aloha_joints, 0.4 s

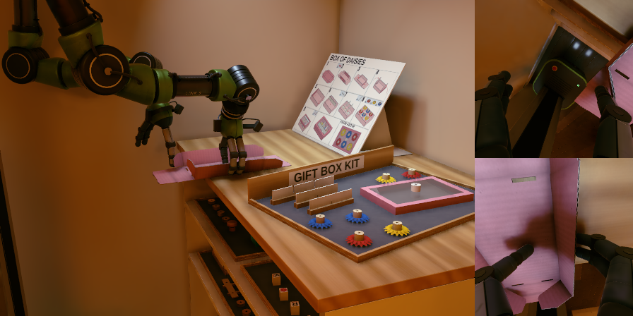R joints -13 14 71 35 -83 99, 513 -64 14, -8 -9 -99, 4 -100 9, 59, tips 0 -39 137, 12 38 138, -12 38 138. L joints -24 -16 109 16 -74 140, 342 94 43, -11 22 -97, 45 -86 -24, 126, tips 0 75 145, 12 -74 147, -12 -74 147. Torso joints 720. Base. Camera 174 -1280 413, 27 92 -28, 96 -29 -3
[-0.422, -0.271, 1.909, 0.284, -1.284, 2.446, 1.00, 0.000, 0.075, 0.145, 0.012, -0.074, 0.147, -0.012, -0.074, 0.147, -0.231, 0.245, 1.243, 0.618, -1.456, 1.731, 0.47, 0.000, -0.039, 0.137, 0.012, 0.038, 0.138, -0.012, 0.038, 0.138, 0.720, 0.000, 0.000, 0.000]

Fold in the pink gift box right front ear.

[-0.416, -0.134, 1.789, 0.288, -1.299, 2.446, 1.00, 0.000, 0.075, 0.145, 0.012, -0.075, 0.147, -0.012, -0.073, 0.147, -0.238, 0.248, 1.225, 0.605, -1.446, 1.734, 0.52, 0.000, -0.045, 0.138, 0.012, 0.037, 0.139, -0.012, 0.038, 0.138, 0.720, 0.000, 0.000, 0.000]
